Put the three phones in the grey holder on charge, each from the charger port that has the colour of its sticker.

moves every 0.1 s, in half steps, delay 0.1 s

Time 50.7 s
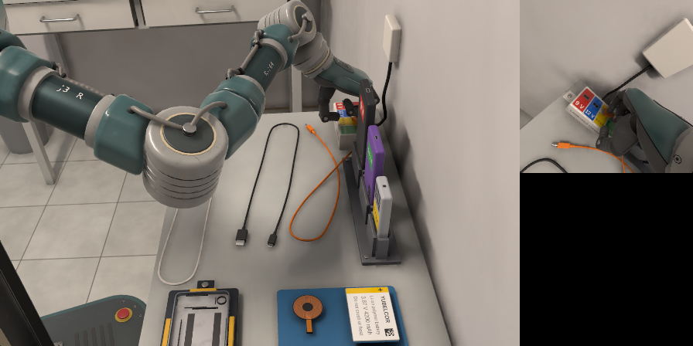C539 R529640455501600495600499509015t517526606i517569609m506544574r490540566l478539560e466598380

R511498499507512496500
R512502501510516494500
R512504501508514494500i500499499
R508506502505508497500
R502508501
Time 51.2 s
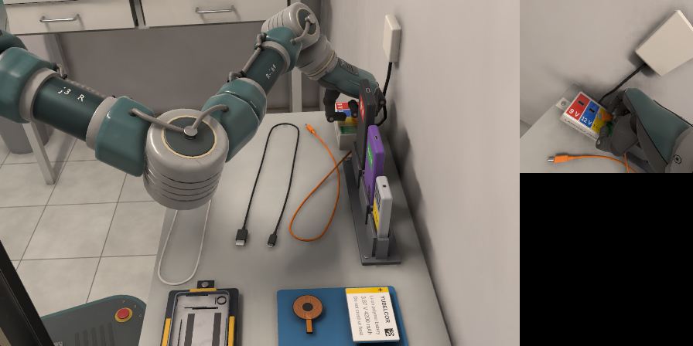C539 R533640455505600501600495498014t517526606i517567608m506544574r490540566l478539560e466600381

R498508501
R496510501
R493510502
R487508503
R481508501499494504500i499502502
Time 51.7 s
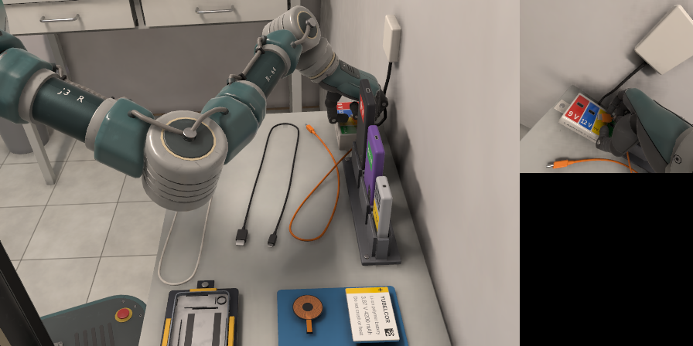C539 R533641455505600502600495497014t517527606i517567606m506544574r490540566l478539560e465600381

R477508500501488504500i499501503
R475510499500486506500
R475512499500486508500
R479512500500484508500
R483512502500484506500i500497502
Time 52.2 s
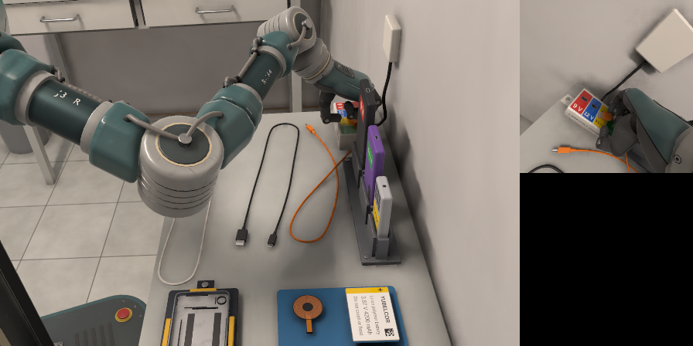C539 R529640455502600503600498507015t517527606i517570608m506544574r490540566l478539560e464599377

R489514501i500496502
hold
hold
hold
R494506500
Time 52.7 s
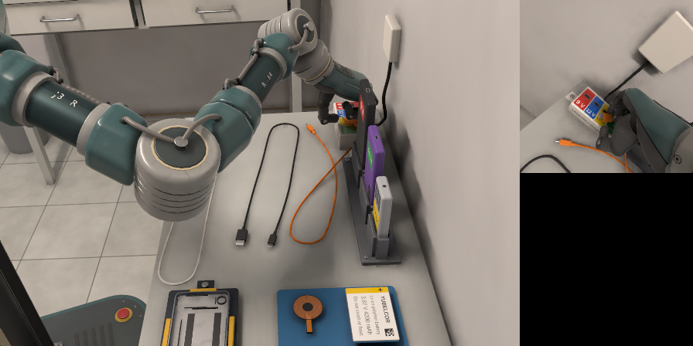C539 R529640455501600504599498513014t517526606i517568608m506544574r490540566l478539560e464599376

R498498499i500498501
R501492496498496501500
R505490495498490499500
R510490494498488499500
R512494493496488501500i500501499
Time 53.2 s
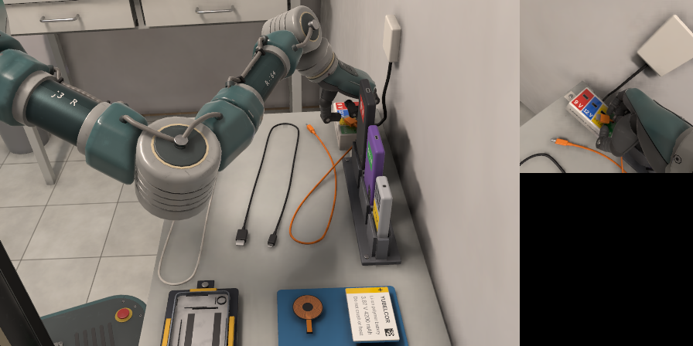C539 R530639453500600503598500518013t517527606i517566609m506544574r490540566l478539560e464598375

R507496496498492501500
hold
hold
R498500501
hold
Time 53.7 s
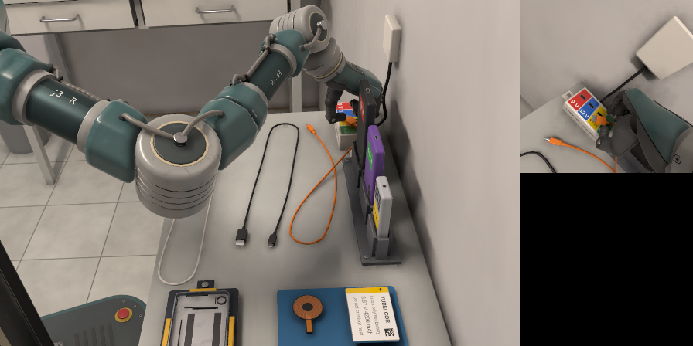C539 R531639453499600502598501522014t517527606i517567608m506544574r490540566l478539560e464597375

hold
hold
R496504501
R495508503
R495510503
R498508501
